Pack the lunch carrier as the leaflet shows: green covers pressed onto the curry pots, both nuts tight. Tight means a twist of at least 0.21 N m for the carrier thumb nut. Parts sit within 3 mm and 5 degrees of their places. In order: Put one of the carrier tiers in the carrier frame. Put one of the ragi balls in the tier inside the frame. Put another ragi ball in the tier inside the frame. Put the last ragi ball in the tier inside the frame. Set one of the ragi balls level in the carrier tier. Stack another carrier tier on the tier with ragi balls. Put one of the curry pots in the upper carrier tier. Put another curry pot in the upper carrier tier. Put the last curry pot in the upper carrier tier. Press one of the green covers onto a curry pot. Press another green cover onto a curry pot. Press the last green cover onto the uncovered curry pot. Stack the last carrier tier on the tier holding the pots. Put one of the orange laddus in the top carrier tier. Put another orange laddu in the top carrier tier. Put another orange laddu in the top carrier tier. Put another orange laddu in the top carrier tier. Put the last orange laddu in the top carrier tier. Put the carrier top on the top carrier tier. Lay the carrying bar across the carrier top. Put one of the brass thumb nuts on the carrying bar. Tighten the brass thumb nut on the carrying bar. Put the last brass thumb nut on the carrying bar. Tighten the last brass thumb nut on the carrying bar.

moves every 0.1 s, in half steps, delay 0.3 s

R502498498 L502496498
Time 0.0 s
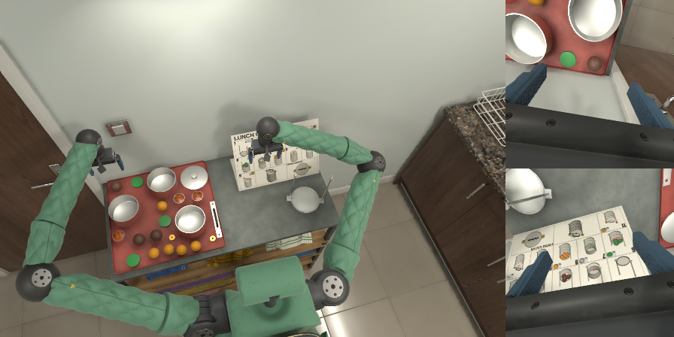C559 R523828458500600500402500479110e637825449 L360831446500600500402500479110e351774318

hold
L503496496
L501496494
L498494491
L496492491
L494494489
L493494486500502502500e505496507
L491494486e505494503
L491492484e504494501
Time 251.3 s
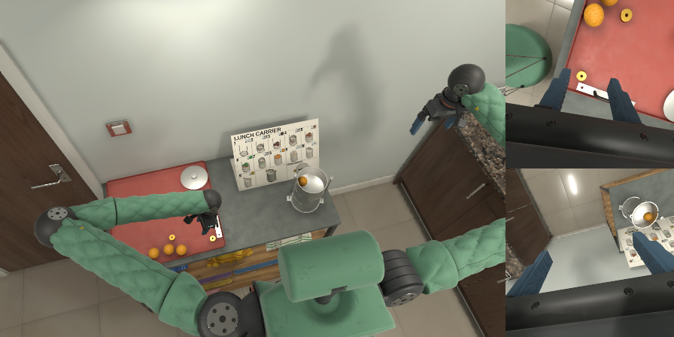C559 R648730426500600500402500479110e732733352 L457857394478597491463500593051e366750350

L432562464503482496500e478548418
L461562482503486496500e492544460
L484556491502490498500e498536489
L493540496502492498500e503522505
L500520498e502510509
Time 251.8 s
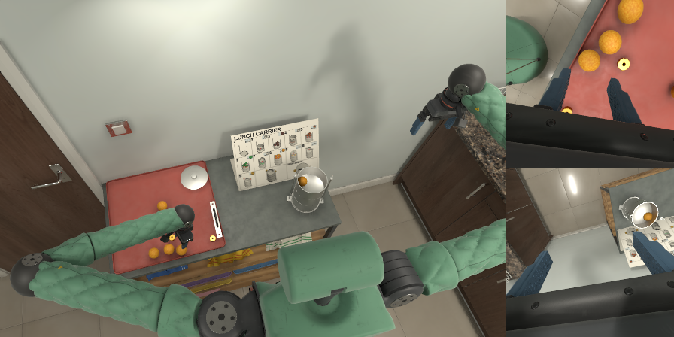C559 R648730426500600500402500479110e732734352 L435869383483598489446500584051e354759320

L500504498500498500500e502506509
hold
hold
hold
L498498498
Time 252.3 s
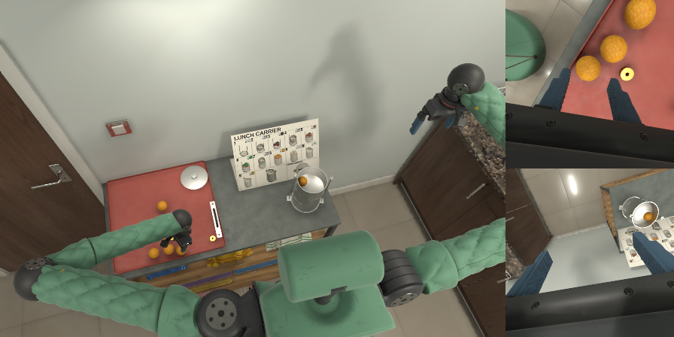C559 R648730426500600500402500479110e732733352 L432878382485598489441500581051e354765318

L498510498500500500504
L498534498
L498552498
L500558498
L500550498
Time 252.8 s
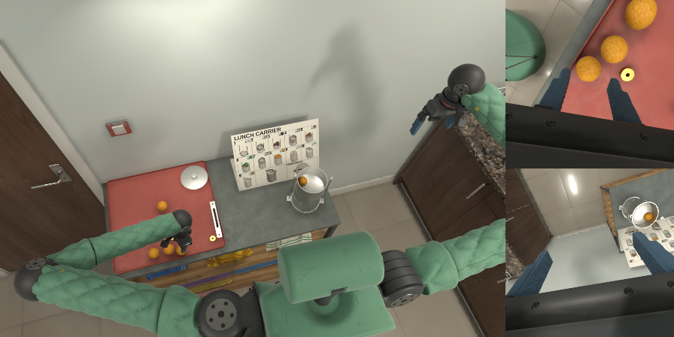C559 R648730426500600500402500479110e732733352 L432879382485598489441500581051e354765318

L498534498
L498520498
hold
hold
hold
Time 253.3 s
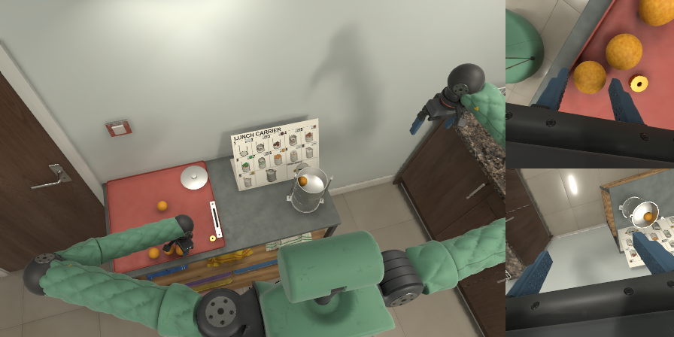C559 R648730426500600500402500479110e732734352 L432892382485598489441500581055e356771323

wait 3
L500500498
hold
hold
L498498498
hold
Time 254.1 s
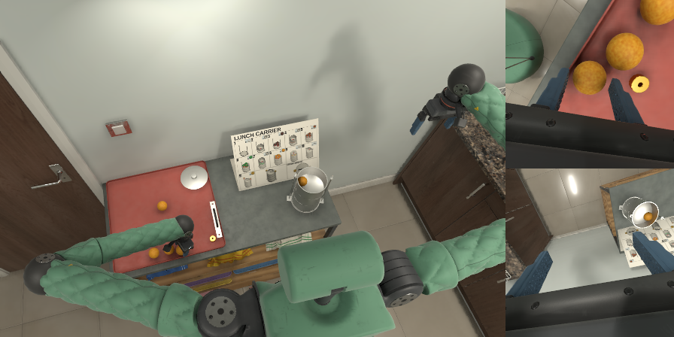C559 R648730426500600500402500479110e732734352 L433893382485598489441500581055e356771323

L498498498500500500484
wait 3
L498496498
L498484498e499490504
L500468498e498486500
L500448498e495476493
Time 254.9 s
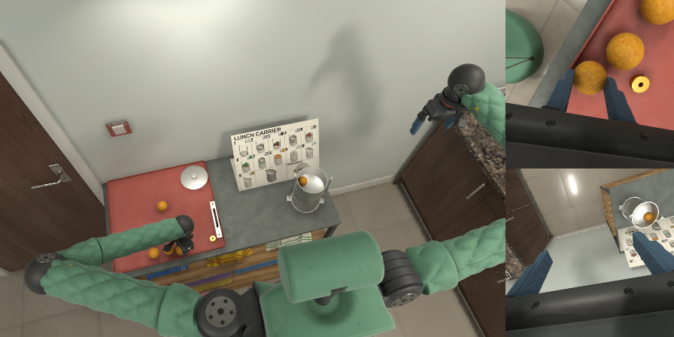C559 R648730426500600500402500479110e732734352 L433893382485598489441500581041e356771323

L504430499
L515408505500496500500
L531398510500494500500
L551398520500492500500e509470538
L568410526500492500500e517472567
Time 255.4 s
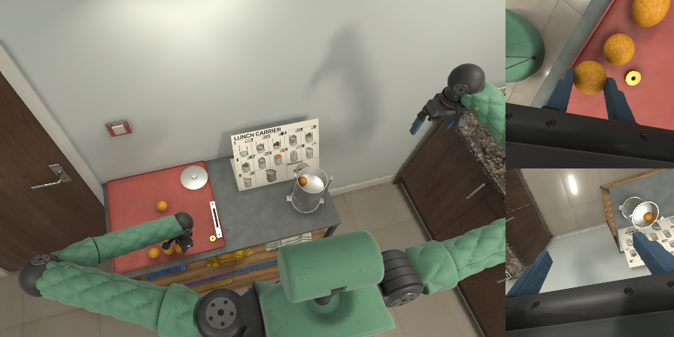C559 R648730426500600500402500479110e732733352 L433883382485598489441500581041e355767320

L581430532500492500500e529482591
L591442536500492500500e535488603
L599450538500492500500e545490615
L600454538500492500500e552490618
L601458536500492500500e557492615
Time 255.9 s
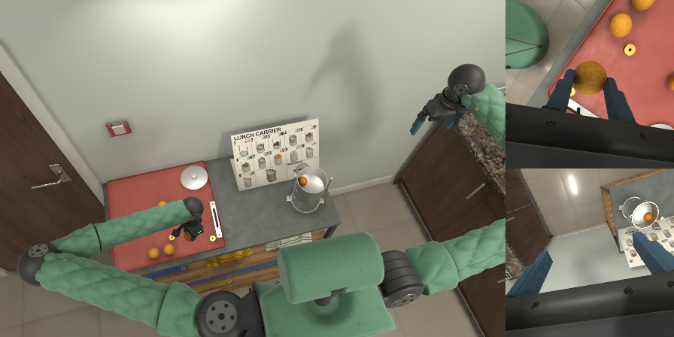C559 R648730426500600500402500479110e732733352 L447860388486598488436500577041e357760330

L599458536500492498500e560492608
L600456538500492498500
L598458540500490500500
L602456541500490500500
L599462538500492498500e579490595
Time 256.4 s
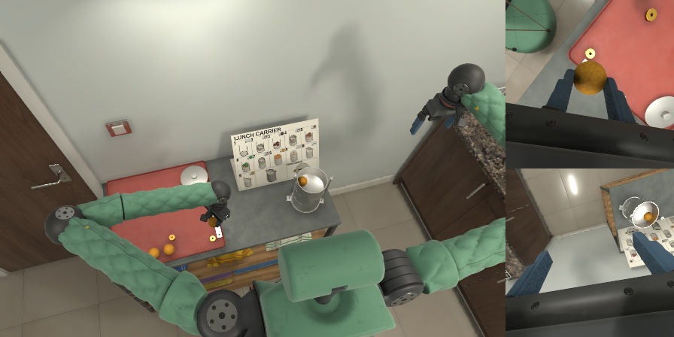C559 R648730426500600500402500479110e732733352 L473849398486598487430499572041e370757358

Re497488504 L602462539500492498500e584486592
L602462539500492498500e587490587
L602466539500492500500e590496583
L600468538500492500500e593494578
L604470541500492498500e599494575
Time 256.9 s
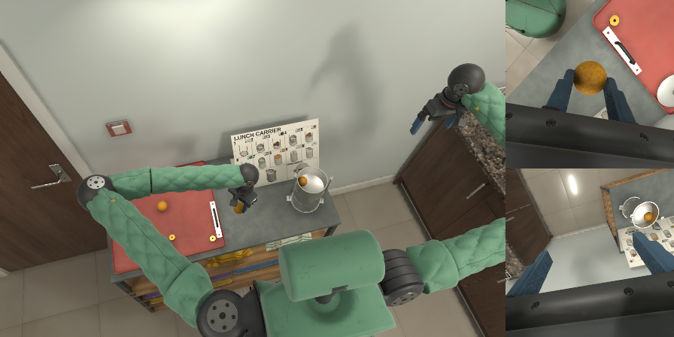C559 R648730426500600500402500479110e732733352 L496840408487598486426500567041e389754382

L604476541500492498500
L606478541500492498500
L604480539500492500500
L602482539502492500500e604502553
L602486539502492498500e606502550
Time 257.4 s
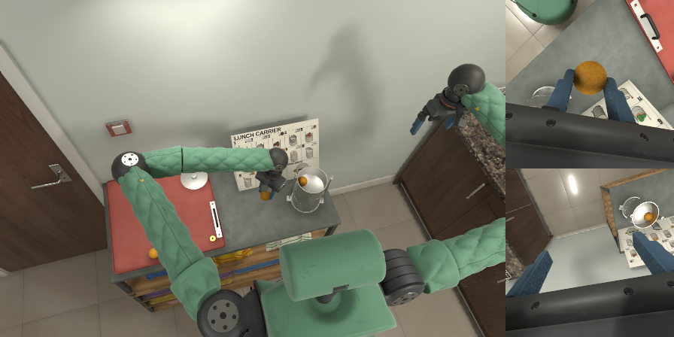C559 R648730426500600500402500479110e732733352 L526832420488598485420500560041e412752401

L606488541502492498500e613510547
L602490541500492498500e610506540
L588510532500494500500e597522534
L568522526e579528524
L541534518502498498500e556528515
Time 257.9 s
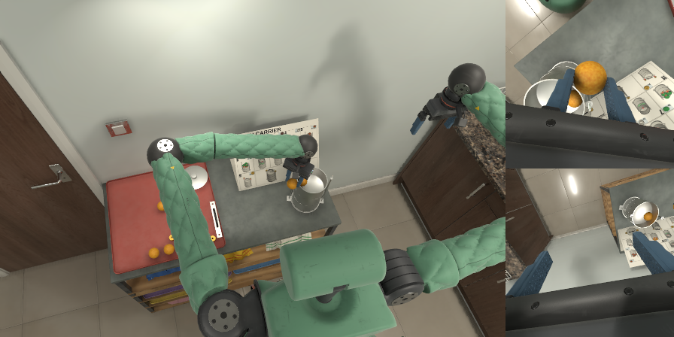C559 R648729426500600500402500479110e732732352 L554828432490598484416500554041e438752414

Re499502506 L525544509e541534510
L509540504
L502534498
L499522496
hold
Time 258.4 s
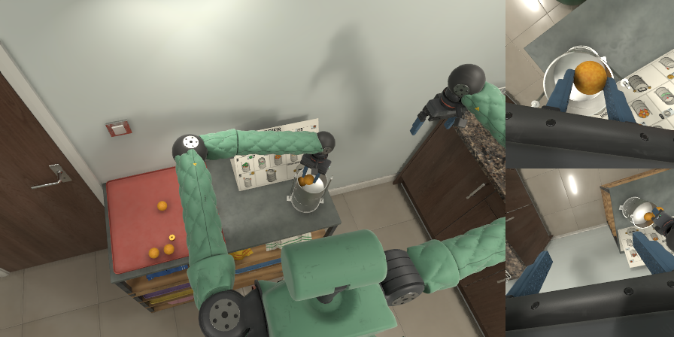C559 R649730426500600500402500479110e732732352 L570834438490598484414500552041e454757419

hold
hold
hold
hold
L496496497
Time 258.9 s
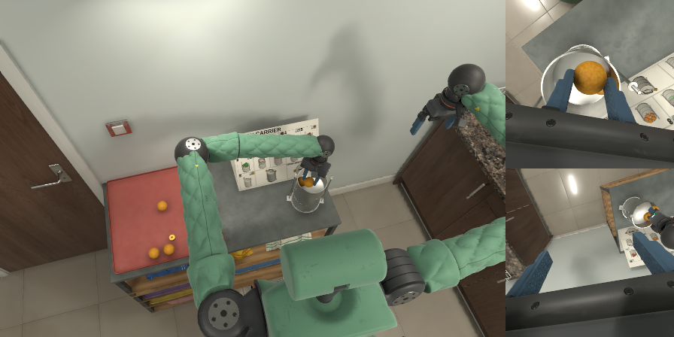C559 R648730426500600500402500479110e732733352 L571840439490598484414500552041e455760420

L495496497
hold
L498496498
hold
hold
